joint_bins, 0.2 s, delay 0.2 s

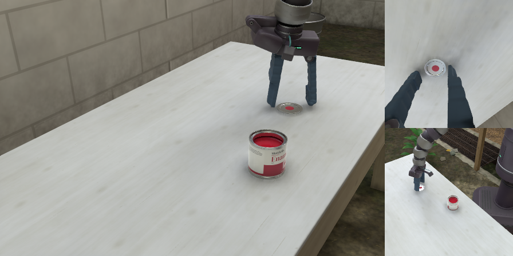R joints -23 33 5 9 4 12 19, 692 192 23, 16 6 -99, 14 99 8, 82. Torso joints 42. Camera -270 554 480, 87 -13 -47, -17 -99 -3

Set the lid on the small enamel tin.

128 129 128 127 128 129 129 180 128
